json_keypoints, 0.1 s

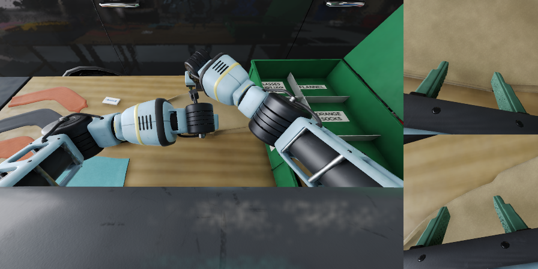R 715 11 55, 49 0 -87, 1 -100 1, 70. L 499 5 61, 54 0 -84, 2 -100 1, 69. Base. Head 0 58. Camera 164 0 518, 53 0 -85, 0 -100 0
{"right": {"points": [656.3, 10.8, 160.0, 714.7, 55.9, 55.1, 715.8, -34.2, 55.7]}, "left": {"points": [433.6, 4.3, 161.4, 499.6, -39.9, 61.1, 497.9, 49.2, 60.3]}, "base": [0.0, 0.0, 0.000], "head": [0.002, 1.010]}

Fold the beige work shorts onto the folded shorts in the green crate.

{"right": {"points": [655.9, 10.4, 148.0, 714.1, 55.4, 43.1, 715.3, -34.6, 43.7]}, "left": {"points": [433.6, 4.4, 149.9, 499.6, -39.8, 49.6, 497.9, 49.3, 48.8]}, "base": [0.1, 0.0, 0.000]}
